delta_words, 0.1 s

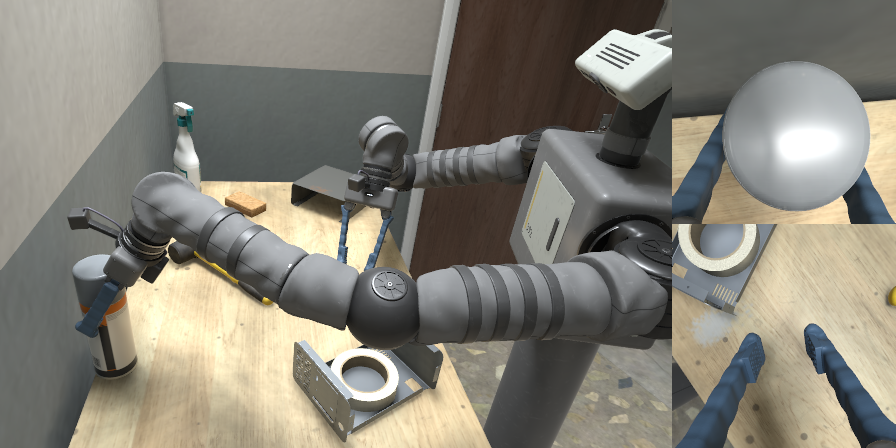R 85 543 801, -14 89 -42, -95 0 32, 40. L -339 537 608, -52 86 5, 9 0 100, 69. Camera 669, 4 50 87, 100 -8 0

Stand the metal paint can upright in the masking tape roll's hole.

R right 0 L right 34 up 47 away 5 cw 7 close 9
